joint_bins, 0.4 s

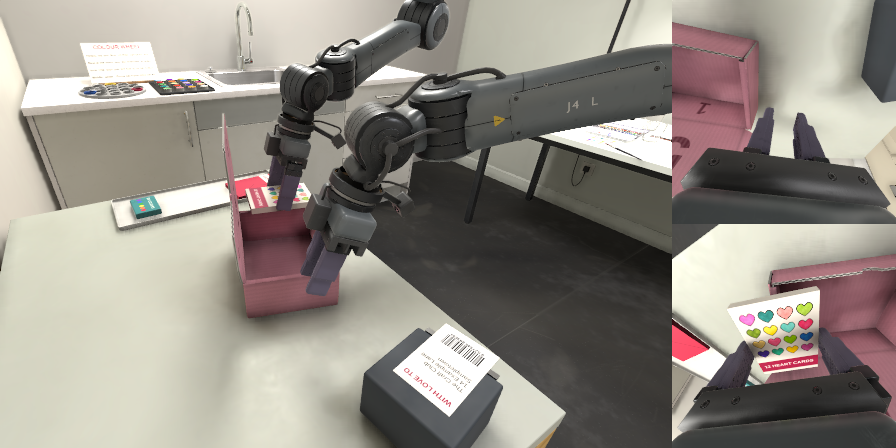R joints -14 17 -31 100 1 -65 29, 333 -138 110, 26 3 -97, -11 99 0, 89. L joints -25 8 -28 103 28 -56 4, 308 144 115, 35 1 -93, -4 100 0, 30. Torso joints 734. Base. Camera 379 541 441, -21 -83 -51, -98 22 4

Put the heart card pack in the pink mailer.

161 113 66 103 184 116 138 229 128 128 128 128 128 128 128 81 128 128 128 128
